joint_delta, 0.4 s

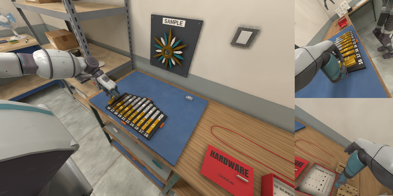R joints 14 90 20 130 -106 72 -138, 556 -414 320, 0 0 -100, 100 0 0, 119, tips 21 -14 152, 30 130 154, 6 130 155. L joints 97 96 -100 95 138 -64 -99, 458 586 72, 4 -12 -99, -22 97 -12, 5, tips 24 -40 134, 27 -74 136, 9 -56 78. Torso joints 498. Base. Head 39 44. Camera 167 51 619, 56 45 -70, 63 -78 0

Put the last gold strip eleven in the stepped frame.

R501495502501499504498500 L488462497479494456434495t501495498i501506498m500500500 B500500500
